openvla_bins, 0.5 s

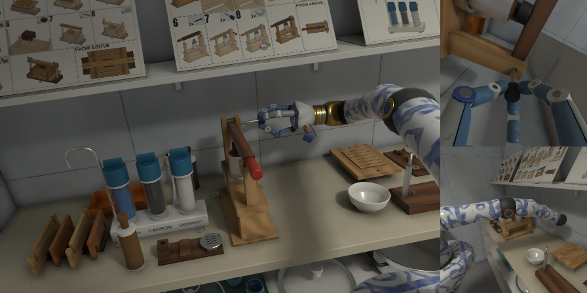R 126 -80 950, -100 8 0, -8 -94 -33, 16, tips 0 -18 146, 13 7 146, -13 7 145. Camera 585, -11 -90 -43

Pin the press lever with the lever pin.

98 132 126 128 116 118 1 128 128 128 128 128 128 128 128 128
